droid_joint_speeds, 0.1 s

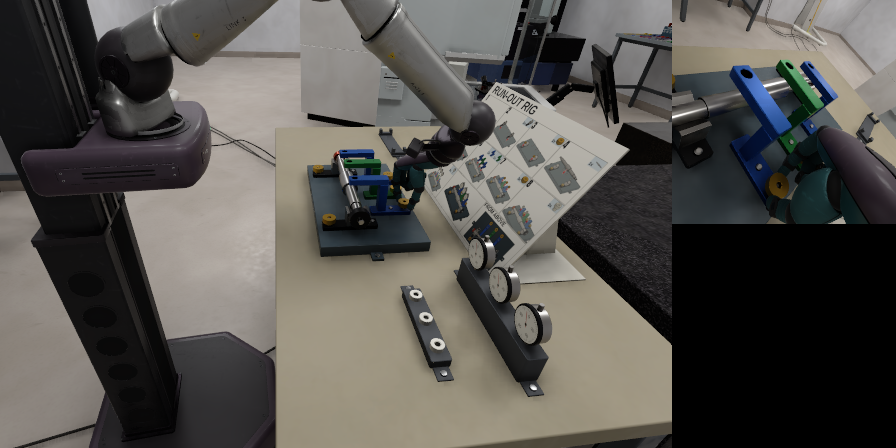R joints 23 63 15 69 17 72 -133, 567 -52 914, -1 0 -100, -34 94 0, 11, tips 15 28 125, 16 65 125, 7 44 76, -9 40 68, -21 39 61. Torso joints 775. Base. Camera 240 -740 1331, 20 81 -55, 98 -22 4

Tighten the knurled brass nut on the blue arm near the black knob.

[0.00, 0.00, 0.00, 0.00, 0.00, 0.00, 0.00, 0.81, -0.006, -0.013, 0.005, 0.009, 0.019, 0.005, 0.000, 0.000, 0.000, 0.000, 0.000, 0.000, 0.000, 0.000, 0.000, 0.000, 0.000, 0.000, 0.00]
